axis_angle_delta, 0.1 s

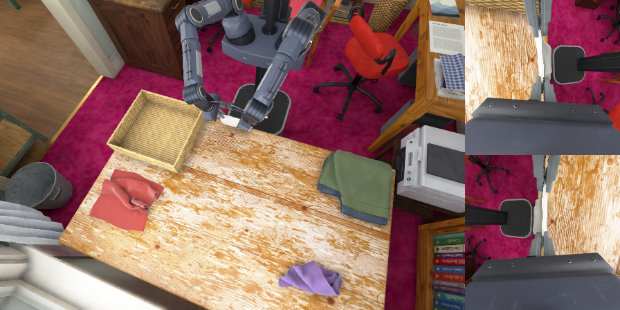R 590 -58 950, -30 31 -90, 95 13 -27, 5. L 589 45 950, -30 -32 -90, -95 13 27, 5. Base. Camera 1133 221 1837, -38 -17 -91, -33 94 -4

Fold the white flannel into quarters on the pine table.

right position: 0.5 0.0 -0.5; rotation: -0.71 -0.70 0.01 0.4; gripper: 0.0
left position: 0.5 0.0 -0.5; rotation: 0.15 -0.99 0.03 0.5; gripper: 0.0
base: 0.0 0.0 0.0
